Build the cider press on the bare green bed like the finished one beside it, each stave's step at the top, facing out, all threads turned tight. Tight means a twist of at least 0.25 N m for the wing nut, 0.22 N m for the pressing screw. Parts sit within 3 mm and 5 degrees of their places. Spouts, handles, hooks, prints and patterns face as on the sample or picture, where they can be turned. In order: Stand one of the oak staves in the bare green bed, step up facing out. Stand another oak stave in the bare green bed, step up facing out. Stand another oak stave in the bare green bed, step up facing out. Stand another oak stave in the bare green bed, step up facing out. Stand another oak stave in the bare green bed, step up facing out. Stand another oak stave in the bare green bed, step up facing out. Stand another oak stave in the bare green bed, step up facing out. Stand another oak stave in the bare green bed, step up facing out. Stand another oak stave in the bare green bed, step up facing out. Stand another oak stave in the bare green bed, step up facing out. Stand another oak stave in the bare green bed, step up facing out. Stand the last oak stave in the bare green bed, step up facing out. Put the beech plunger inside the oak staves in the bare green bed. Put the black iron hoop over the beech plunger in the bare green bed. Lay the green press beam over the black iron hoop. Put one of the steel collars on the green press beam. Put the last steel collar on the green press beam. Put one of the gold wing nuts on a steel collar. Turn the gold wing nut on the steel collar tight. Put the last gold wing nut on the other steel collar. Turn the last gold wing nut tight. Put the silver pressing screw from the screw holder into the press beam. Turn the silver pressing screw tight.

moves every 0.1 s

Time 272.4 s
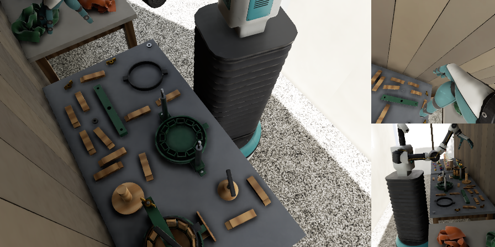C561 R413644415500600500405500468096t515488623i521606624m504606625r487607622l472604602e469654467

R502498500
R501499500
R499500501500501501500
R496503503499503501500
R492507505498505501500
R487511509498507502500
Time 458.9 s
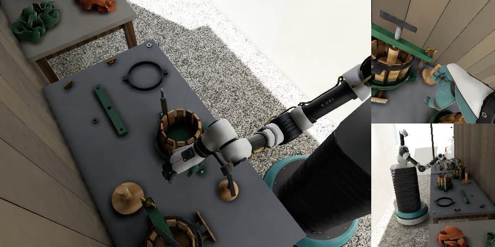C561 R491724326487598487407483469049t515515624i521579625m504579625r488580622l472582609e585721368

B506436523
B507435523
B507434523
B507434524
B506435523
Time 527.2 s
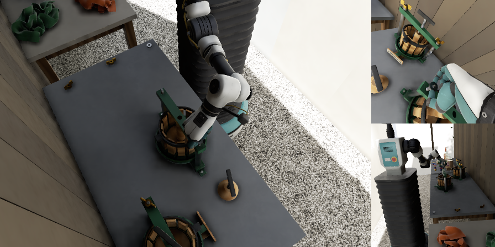C561 R509715353500600502426502433011t517529607i518564608m506545564r490543557l478541552e513680447

R500498502
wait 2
R501499501499500501500
hold
R502500502499500501500
R501500502499500501500
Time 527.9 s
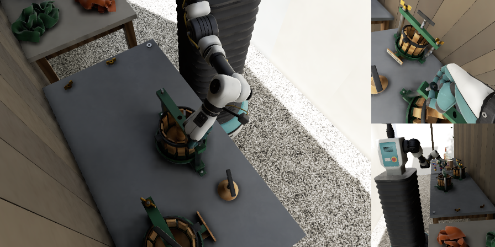C561 R508716353499600501426500433011t517529607i518564608m506545564r490543557l478541552e513681448

R501501502
R501502501
R501503501
R501503501
hold
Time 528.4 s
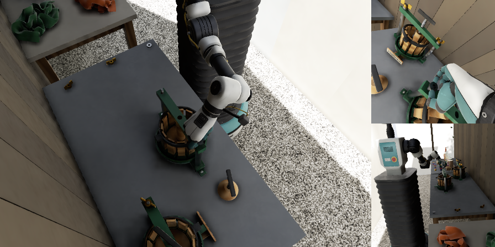C561 R509718353499600501426499433011t517529607i518564608m506545564r490543557l478541552e513681448

hold
hold
R500501502
R500505502
R500508502
R501507501
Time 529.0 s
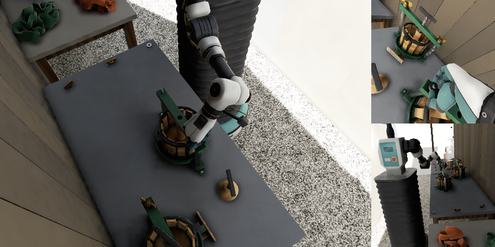C561 R509721353499600501426500433011t517529607i518564608m506545564r490543557l478541552e513682449

R501506501
R501504501
hold
hold
hold
Rt500501499i500498499
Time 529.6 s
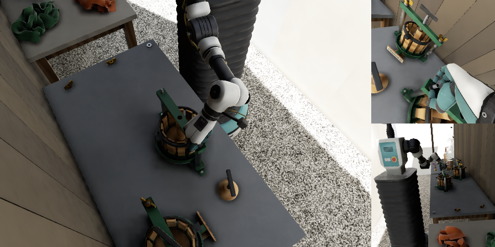C561 R509723353499600501426499433011t517529607i518564608m506545564r490543557l478541552e513682449

Rt500500499i500499500
Rt500498500i500502500
Rt499495501i499504500
Rt499495502i499505500
Rt500497500
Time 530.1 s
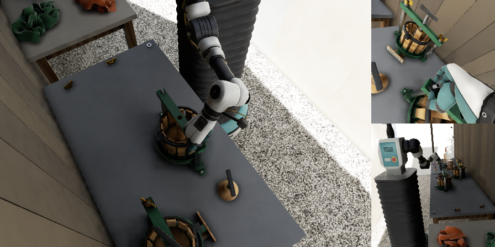C561 R509723353499600501426499433015t516525607i517567608m506545564r490543557l478541552e513682449

Rt500499499
hold
R501494501i500501500m500499504r500498503l500500502
R501486502m500499507r500498504l500500503
R500475502t501498500i500503500m500499507r500497504l500499503
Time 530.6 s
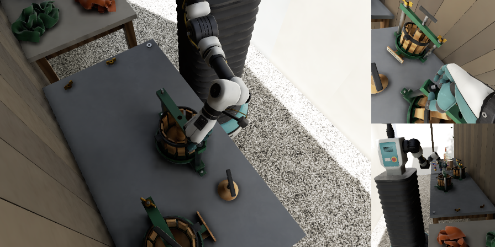C561 R509720353499600501426499433018t516523606i517570608m506544569r490541560l478541555e513682449

R499467503499501501500m500500505r500499505l500499502
R493467509500504503500t500498500m500500503r500500504l500500502
R485477521502509505500m500500502r500501504l500500502
R479490528503511506500i500500499r500500502
R480499526503509505500m500500501l501500501
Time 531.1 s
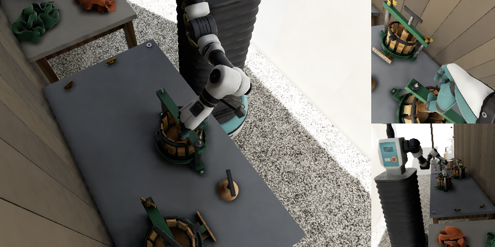C561 R502710360493600503419496441021t516521606i517572608m506543574r490540566l478540558e512683450

R487502518502505503500l501500501
R494501509
hold
Rl500499501
hold
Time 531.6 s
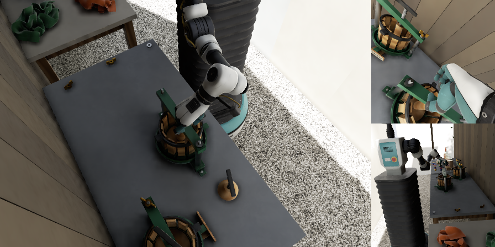C561 R500711364491599505418495444021t516521606i517572607m506543574r490540566l479539559e511686452

hold
hold
B498502500
B493509500
B485519500
B477529500
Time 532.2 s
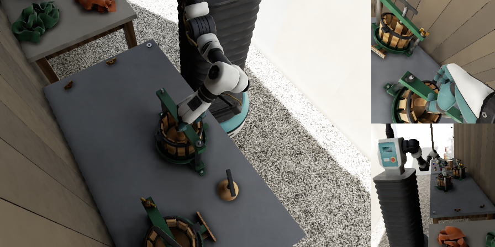C561 R501712366491600505418496444022t516521606i517572607m506543574r490540566l478539559e513686456

B471536501
B468541501
B468542501
B469540500
B473534500
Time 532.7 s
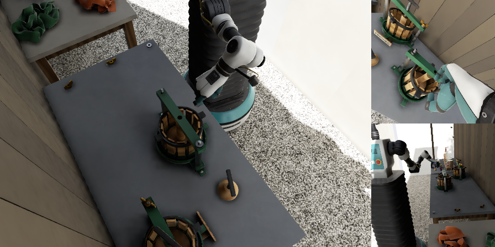C561 R516710390491599504418495443022t516521606i517572607m506543574r490540566l478539559e526686477

B480525500
B488515501
hold
hold
hold
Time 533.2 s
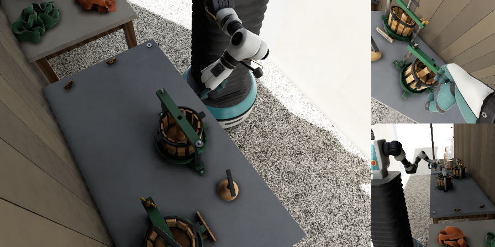C561 R520711397491600504418495443022t516521606i517572607m506543574r490540566l478539559e530686485

hold
hold
hold
hold
hold
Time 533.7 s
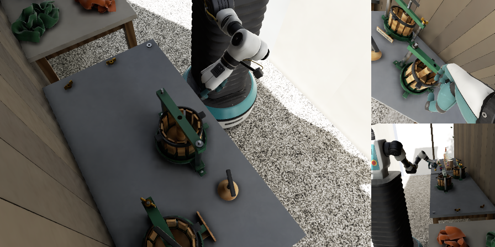C561 R520711397491599504418495443022t516521606i517572607m506543574r490540566l478539559e531686485

hold
hold
hold
R497501509
R492506517500499500500
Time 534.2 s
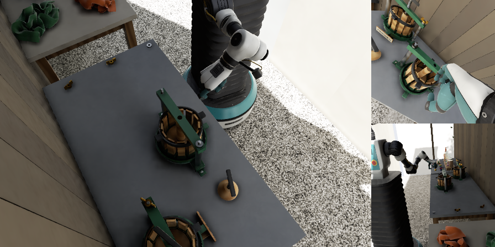C561 R519711398491600504418495443022t516521606i517572607m506543574r490540566l478539559e530686486

R484514529500500500500
R478518537499501500500
R474522544499503500500
R472523546499504500500
R473523546499505499500
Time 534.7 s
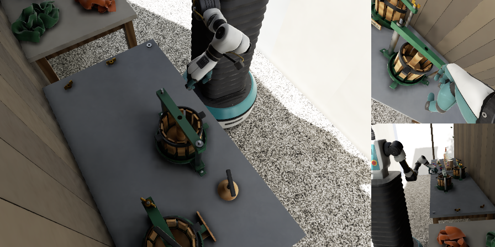C561 R508722417492600503416495446022t516521606i517572607m506543574r490540566l478539559e519699502

R473523546499506499500
R473523547499508499500
R472522547499509499500
R472521547499510499500
R472520547499511499500
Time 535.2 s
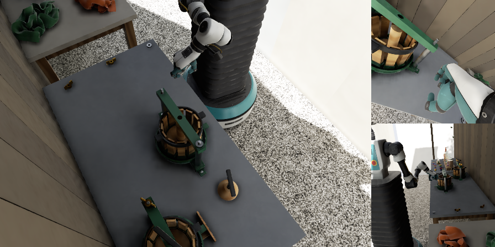C561 R495732437494600502410495457022t516521606i517572607m506543574r490540566l478539559e504706522

R473520548499512499500
R473519548499513499500
R473519549500514500500
R473518549500514500500
R473518548499514499500
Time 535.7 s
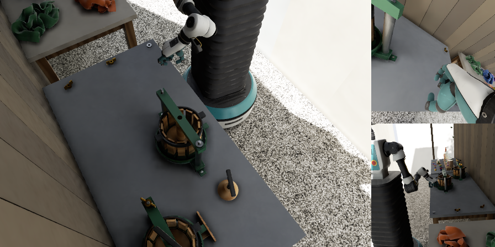C561 R480743462496600501402496480022t516521606i517572607m506543574r490540566l478539559e487705542

R474517548499514499500
R474517548500514499500
R474516549500515500500
R474516548500515500500
R475516549500515499500
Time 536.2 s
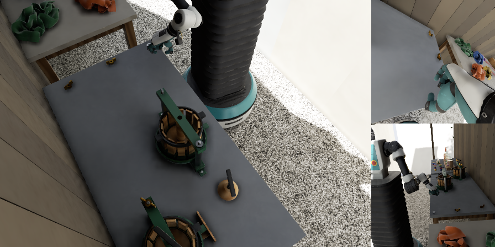C561 R467752486498600500400498504022t516521606i517572607m506543574r490540566l478539559e470694559

R475517549500514499500
R475517549500515499500
R476518548500514499500
R477518547500514499500
R479518543500512500500
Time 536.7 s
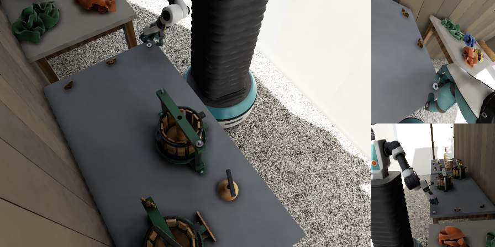C561 R455761510500600500404500527022t516521606i517572607m506543574r490540566l478539559e456679570

R483516536500510500500
R488514526500507500500
R492510517500505500500
R497507508
R499504504
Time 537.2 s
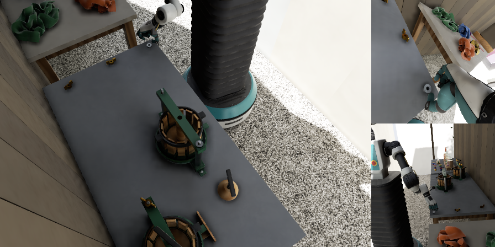C561 R450767520500600500407500536022t516521606i517572607m506543574r490540566l478539559e455674574

R501502501
R501500500500500500500
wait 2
R501498499
hold
R501501499
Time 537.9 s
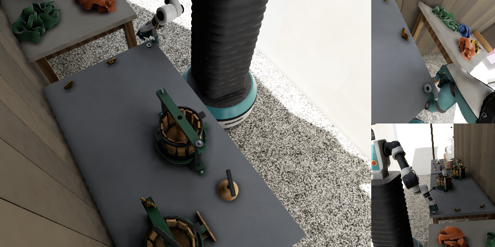C561 R449767520500600500407500536022t516521606i517572607m506543574r490540566l478539559e455675575

R501507498
R501512497
R501513497
R501512499
R501510499
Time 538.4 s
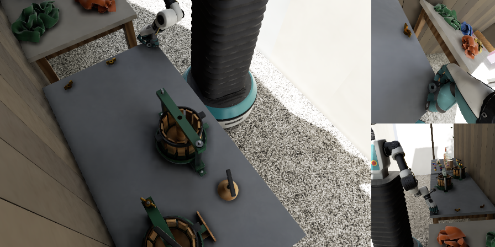C561 R449773519500600500407500536022t516521606i517572607m506543574r490540566l478539559e459679574

R501507500
hold
hold
hold
Rt501505500i500496501
hold
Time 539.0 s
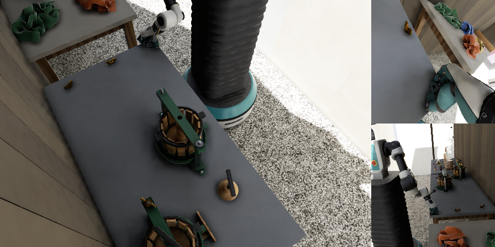C561 R449775519500600500407500536020t516522606i517572607m506543574r490540566l478539559e461681575

Ri501495500
Rt500502500i500495500
Ri500495500
Rt500497500i501495500
Ri501495500
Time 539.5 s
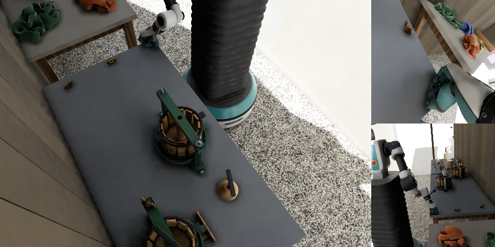C561 R449775519500600500407500536013t517525607i518564608m506543574r490540566l478539559e461681575

Ri501495500
Ri500495500
Ri499500500
Rt500503499i500499499m500500499
Rt500505498i500498498m500500497r500500497l501500497
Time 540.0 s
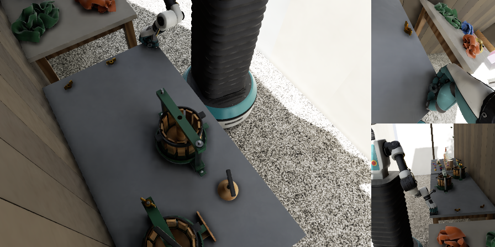C561 R449775519500600500407500536013t517524606i518561608m506543574r490540566l478539559e461681575

R501497500i501497498
R501494499t500504499i501496498m500500497r500500497
R501490499t500502499m500500497r500500497l500500498
R502488499m500500497l500500498
R501486500m500500497r500500497l500501498
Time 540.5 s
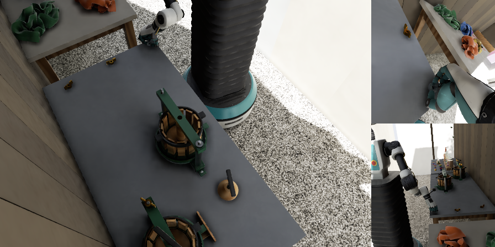C561 R449772519500600500407500536011t517526606i518562608m506544569r490540561l479539555e459679575

R501485500
R501487500m500500497r500501498l500501498
R501492500
hold
Rm500501499r500501499l500501499
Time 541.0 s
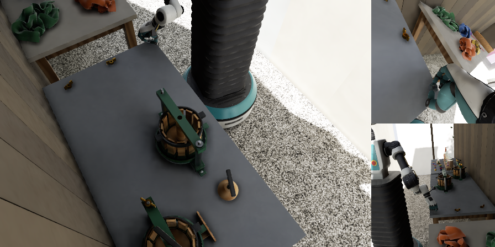C561 R449768519500600500407500536011t517526606i518562608m506544565r490541558l478541552e455675574

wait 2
Rr499501499
R502499498
R503499498
R503499498
hold
R501499499
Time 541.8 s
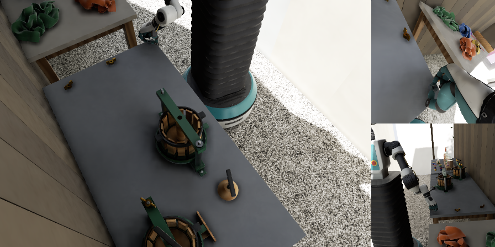C561 R450768519500600500407500536011t517526606i518562608m506544565r490542557l478542552e456676574

hold
hold
R503494495
R505488488500499500500
R509481474500496500500
R513477462500493500500
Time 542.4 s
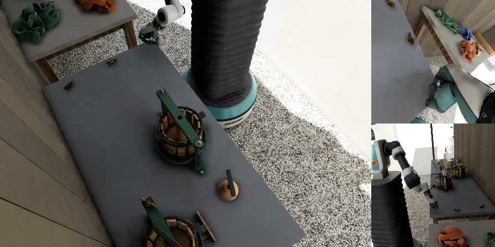C561 R452764513500600500406500533012t517526606i518562608m506544565r490542557l478542552e454676571

R515474453500489500500
R515473449500487501500
R514473448500485501500
R514473447500483501500
R513472447500482500500
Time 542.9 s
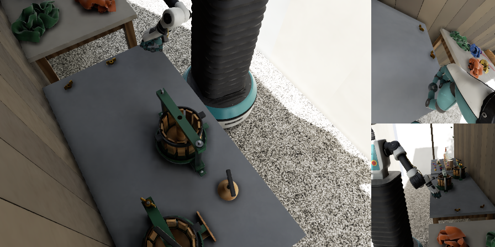C561 R458751488499600500400499510012t517526606i518562608m506544565r490542557l478542552e454681558

R511472448500482500500
R510471447500482500500
R510471447500482501500
R510471449500482501500
R510471449499482500500
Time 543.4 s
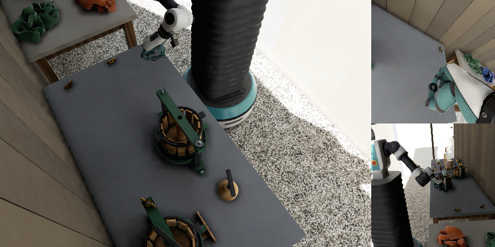C561 R462738463499600500402499480012t517526606i518562608m506544565r490542557l478542552e453683542

R509471449499483500500
R509471448499484500500
R510471448500484500500
R511471448500484500500
R511471448500485500500
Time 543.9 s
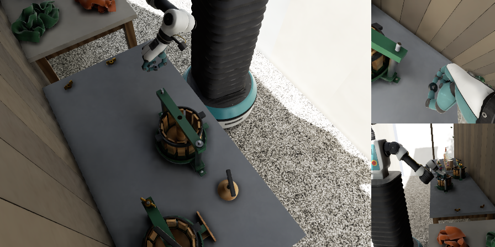C561 R466726440499600500410499456011t517526606i518562608m506544565r490542557l478542552e456684525

R511472448499486501500
R513473448499487501500
R514475448500488500500
R515479451500489500500
R514485457500490500500
